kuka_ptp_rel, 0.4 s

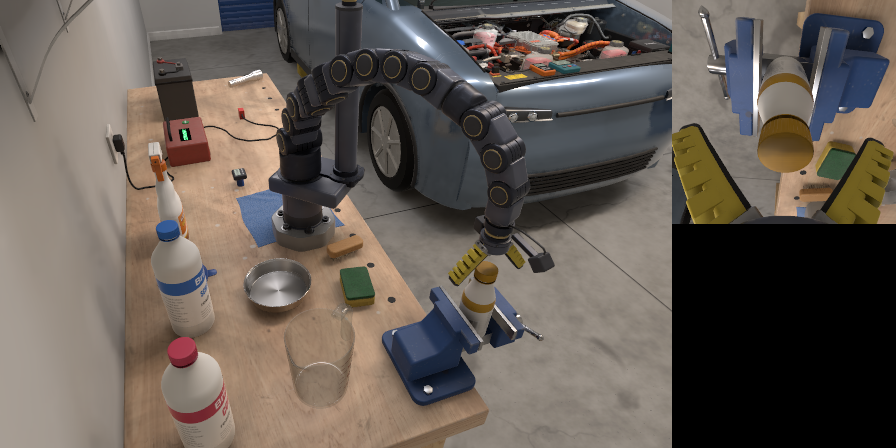R joints -54 17 -11 14 15 24 22, 190 473 211, 0 1 -100, 71 -71 -1, 86. Camera 820 480 765, -71 -33 -62, -43 90 1

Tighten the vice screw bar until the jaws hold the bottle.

PTP_REL {A1 -1.34, A2 -1.19, A3 -0.04, A4 1.63, A5 1.47, A6 -0.93, A7 -0.74}
GRIP(87.8)
